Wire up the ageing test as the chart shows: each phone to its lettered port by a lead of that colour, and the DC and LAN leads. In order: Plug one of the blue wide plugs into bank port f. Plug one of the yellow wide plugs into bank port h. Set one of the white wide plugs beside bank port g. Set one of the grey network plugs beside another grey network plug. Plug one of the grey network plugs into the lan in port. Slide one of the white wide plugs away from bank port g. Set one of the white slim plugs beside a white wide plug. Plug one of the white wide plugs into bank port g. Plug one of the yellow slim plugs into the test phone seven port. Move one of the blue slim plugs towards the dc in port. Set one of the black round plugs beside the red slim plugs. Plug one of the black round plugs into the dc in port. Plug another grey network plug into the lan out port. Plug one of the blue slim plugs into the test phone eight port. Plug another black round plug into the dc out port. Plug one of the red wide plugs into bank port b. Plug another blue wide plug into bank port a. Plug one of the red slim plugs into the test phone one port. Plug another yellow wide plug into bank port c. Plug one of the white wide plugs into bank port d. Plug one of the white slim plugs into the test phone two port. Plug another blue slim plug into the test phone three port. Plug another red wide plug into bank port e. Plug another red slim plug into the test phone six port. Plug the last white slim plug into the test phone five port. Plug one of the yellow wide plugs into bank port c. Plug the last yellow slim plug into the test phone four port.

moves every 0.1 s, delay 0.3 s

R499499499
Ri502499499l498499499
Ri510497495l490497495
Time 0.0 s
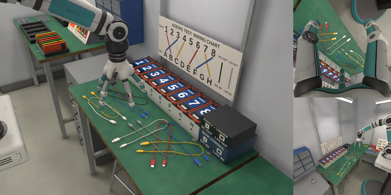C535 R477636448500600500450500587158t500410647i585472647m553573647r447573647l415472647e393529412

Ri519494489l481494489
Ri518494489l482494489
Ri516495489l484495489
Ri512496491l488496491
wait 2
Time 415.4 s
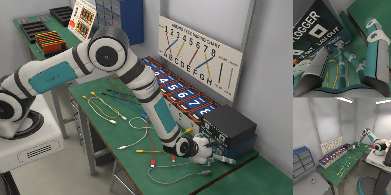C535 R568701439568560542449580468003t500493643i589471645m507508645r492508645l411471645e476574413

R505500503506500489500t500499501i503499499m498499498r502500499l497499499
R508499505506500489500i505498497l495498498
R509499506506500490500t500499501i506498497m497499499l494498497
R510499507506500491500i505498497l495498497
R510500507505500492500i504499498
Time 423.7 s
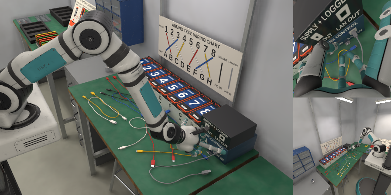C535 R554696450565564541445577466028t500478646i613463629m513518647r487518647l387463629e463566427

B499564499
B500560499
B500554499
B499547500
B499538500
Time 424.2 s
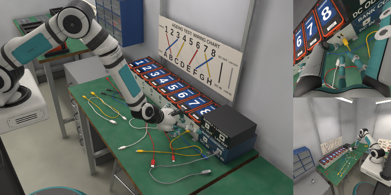C535 R536695479565564540445577466028t500478646i613463629m513518647r487518647l387463629e445566456

B500527500
B500514500
hold
hold
hold
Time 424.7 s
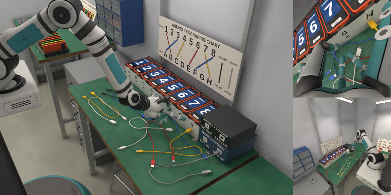C535 R524695499566564540446577466028t500478646i613463629m513518647r487518647l387463629e433566475

hold
hold
R499499500
hold
hold
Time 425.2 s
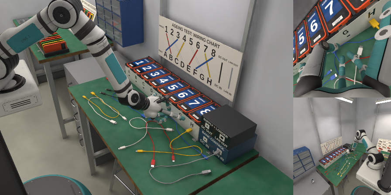C535 R524696499565564540445577467028t500478646i613463629m513518647r487518647l387463629e432566476

R499498499496497499500
R499497499492493498500
R500495499486487497500
R500494498481482495500m500501500r499501500
R500494497478478494500
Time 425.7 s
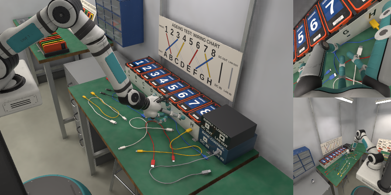C535 R523695499565565540447576462028t500478646i613463629m513518647r487518647l387463629e432566476

R500495497477476494500
R500494497476475494500
R500495497477475494500t500499500m501501500
R500496497478474494500
R500497496479474494500t500499500
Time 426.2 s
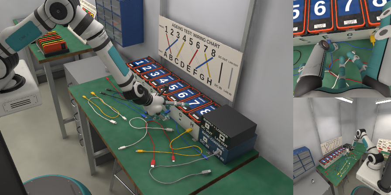C535 R524693498557574537477557421029t500478646i613463629m513518647r487519647l387463629e430563477

R500497496479473494500
R499497497480473494500
R500498497481473494500
R500499497481472495500t500499500r499501500
R500500497481471496500
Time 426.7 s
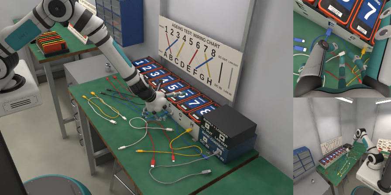C535 R524692496549582531526520406031t500477646i613463629m514519647r487519647l387463629e429562478

R500500497482471496500
R499501497483471496500
R499501497483471497500t500499500m501501500
R499502497484471498500
R500502498484470498500m501501500r499501500
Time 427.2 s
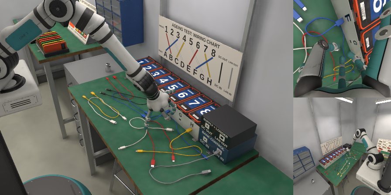C535 R524692494541587526572486432032t500476646i613463629m514519647r486520647l387463629e429562479

R500503497485469499500
R500503497486469500500
R500504497486469500500
R500505498486469501500t500499500m501501500
R500505498487469502500
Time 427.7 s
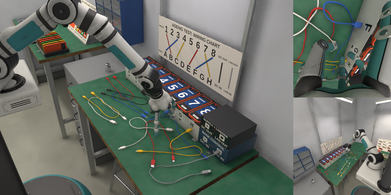C535 R524694493531593520595470488034t500475646i613463629m515520647r485520647l387463629e431564480

R500506497488468503500
R500506497489468504500
R500507498490468504500t500499500r499501500
R500507498491469505500
R500507498492471505500
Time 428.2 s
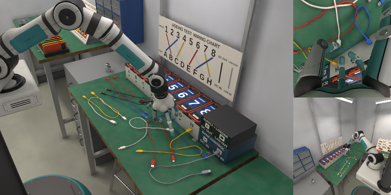C535 R525698491518598512583478551036t500474646i613463629m515521647r485521647l387463629e434570481

R500505498494478504500
R499503499496486503500
R499501499498493501500
hold
hold
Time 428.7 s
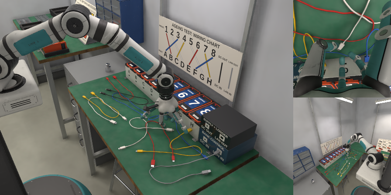C535 R525702490506600504549494587037t500473646i613463629m516521647r484522647l387463629e439578483

hold
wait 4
R500503500
R502507501500500501500
R505512502
R506516502
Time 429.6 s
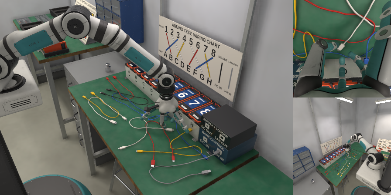C535 R525702490506600503546495589037t500473646i613463629m516521647r484522647l387463629e439579484

R503516502
R500513501
R499509500
R499505500
R500502500
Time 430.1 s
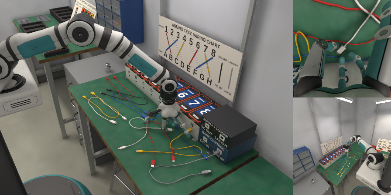C535 R527710491504600503546495589037t500473646i613463629m516521647r484522647l387463629e442586484

hold
R500501500t500500501
Rm499498500r502498500
Rt500504501m497496500r503496500
Rm497496500r503495500
Rt500499500m497496500r503495500
